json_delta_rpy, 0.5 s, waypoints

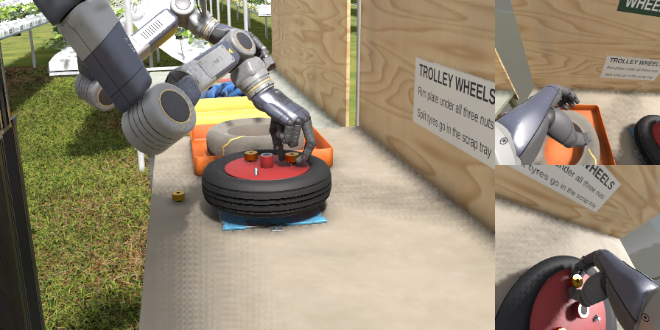R 497 -65 109, 1 0 -100, 83 -56 1, 24, tips 14 28 124, 24 67 125, 6 67 125, -10 43 56, -22 42 51. L 460 312 241, 23 -64 -73, -96 -27 -6, 65, tips 15 -7 124, 21 -87 125, 4 -87 126, -13 -87 122, -28 -89 109. Base. Camera 291 -1253 457, 9 95 -29, 99 -11 -3

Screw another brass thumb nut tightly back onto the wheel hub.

{"right": {"position": {"x": 0.6, "y": -2.6, "z": 1.1}, "rotation": {"roll": -0.1, "pitch": 0.5, "yaw": 62.4}, "grip": 0.38, "thumb": {"thumb_x": 0.9, "thumb_y": -7.1, "thumb_z": 0.0}, "index": {"index_x": 0.0, "index_y": 5.4, "index_z": 0.0}, "middle": {"middle_x": 0.0, "middle_y": 4.9, "middle_z": 0.0}, "ring": {"ring_x": 0.1, "ring_y": -2.4, "ring_z": 8.0}, "little": {"little_x": 0.8, "little_y": -2.1, "little_z": 6.3}}, "left": {"position": {"x": -0.6, "y": -1.1, "z": 0.6}, "rotation": {"roll": 0.1, "pitch": 0.0, "yaw": 0.0}, "grip": 0.67, "thumb": {"thumb_x": 0.1, "thumb_y": 0.3, "thumb_z": 0.0}, "index": {"index_x": 0.0, "index_y": -0.7, "index_z": 0.0}, "middle": {"middle_x": 0.0, "middle_y": -0.6, "middle_z": 0.0}, "ring": {"ring_x": 0.0, "ring_y": 0.2, "ring_z": 0.0}}, "base": {"forward": 0.0, "left": 0.1, "turn_left": 0.0}}
